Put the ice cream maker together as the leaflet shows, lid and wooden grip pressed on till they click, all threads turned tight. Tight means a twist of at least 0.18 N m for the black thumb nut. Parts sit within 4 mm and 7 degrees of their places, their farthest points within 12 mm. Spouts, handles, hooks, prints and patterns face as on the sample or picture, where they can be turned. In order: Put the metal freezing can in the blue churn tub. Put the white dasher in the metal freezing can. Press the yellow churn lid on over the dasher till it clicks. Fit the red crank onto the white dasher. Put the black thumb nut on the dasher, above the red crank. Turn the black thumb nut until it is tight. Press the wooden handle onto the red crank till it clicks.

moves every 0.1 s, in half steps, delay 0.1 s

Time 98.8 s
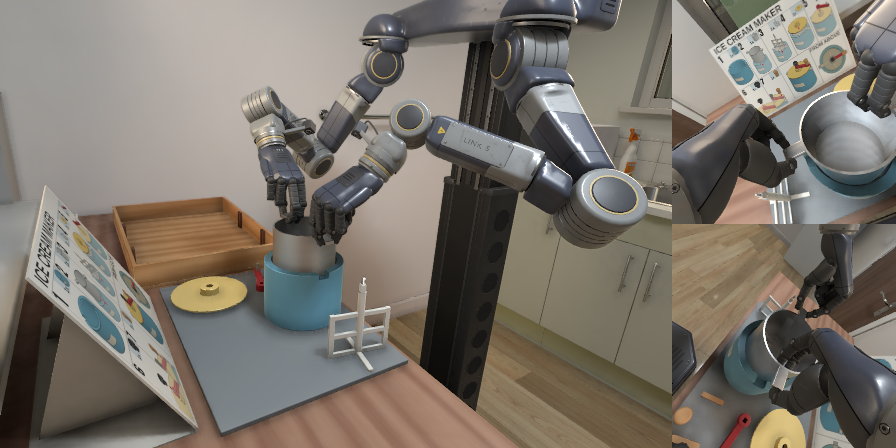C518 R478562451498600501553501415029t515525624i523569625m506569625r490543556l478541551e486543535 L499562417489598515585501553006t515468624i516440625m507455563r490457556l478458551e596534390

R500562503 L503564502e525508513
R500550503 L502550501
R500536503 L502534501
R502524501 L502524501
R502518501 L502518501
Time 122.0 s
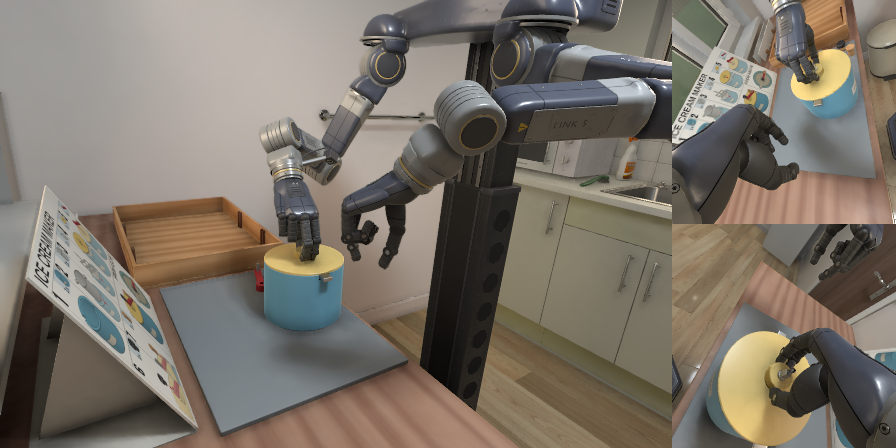C518 R487573435502600499538499408031t515524624i524570625m506570625r490543556l478542551e491547529 L515555389500600501588500453016t515475625i515431626m506457574r490460566l479461559e613497376

R501490506
hold
R502492504
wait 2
Rt501509498i499495499m500495498
R502492504t500499500i500499500m500499500
Rt500498500i500501500m500501500
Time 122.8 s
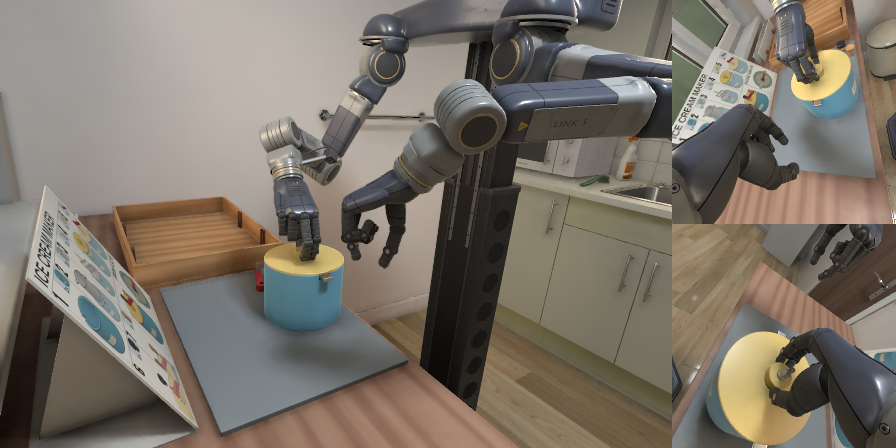C518 R487573435502600499538498408032t515525624i524571626m507571625r490543556l478542551e491547530 L515555389500600501588500453016t515475625i515431626m506457574r490460566l479461559e614496376

Rt500498500i500503500m500503500
Rt500497500i500504500m500504500
Rt500492500i500507499m500508499r500499502l500499501
Rr500497503l501497503
Ri499504500r500498506l501498505
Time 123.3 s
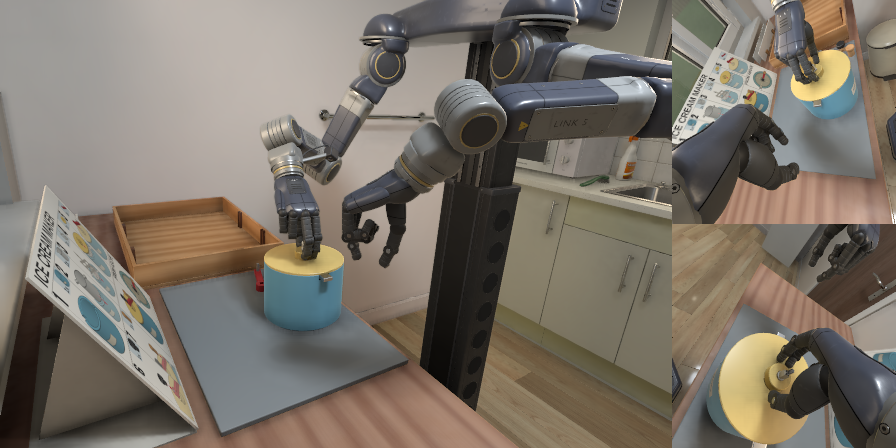C518 R487572436502600499538498408044t515518624i524577625m506578625r490542557l478541552e491547530 L515555389500600500588500453016t515475625i515431626m506457574r490460566l479461559e614496376

R500498503t500497500m500501500r500499504l500499503
R500476503l500500502
R500448503r500501504l500500502
R500434503500504500500
R499438504500508500500t500502500i500498500m500499500r500500504l501500504e471480492
